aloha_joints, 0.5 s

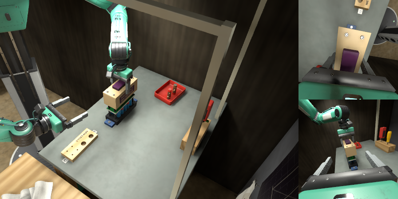R joints 35 10 -75 78 -54 48 -96, 392 213 233, -39 91 -11, 92 39 0, 110. L joints -35 49 9 125 45 -86 144, 289 440 178, -1 0 -100, -84 -55 1, 74. Torso joints 930. Camera 1068 178 903, -63 34 -70, 43 90 6
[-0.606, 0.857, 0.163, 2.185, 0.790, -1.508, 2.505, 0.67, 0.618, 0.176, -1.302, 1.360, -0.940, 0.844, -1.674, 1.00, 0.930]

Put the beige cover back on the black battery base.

[-0.606, 0.852, 0.153, 2.175, 0.780, -1.497, 2.502, 0.58, 0.617, 0.176, -1.302, 1.361, -0.941, 0.843, -1.674, 1.00, 0.931]
